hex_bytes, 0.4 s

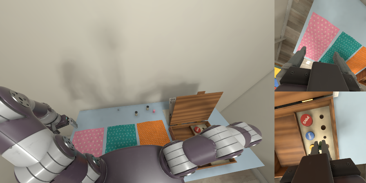R 649 795 246, -4 97 23, 99 1 14, 13. L -449 594 228, 0 100 1, 89 0 46, 94. Base. Camera 927, 0 72 69, 100 0 0

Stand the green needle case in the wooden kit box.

801807801800800800E6D8008008018008008000008006CE800
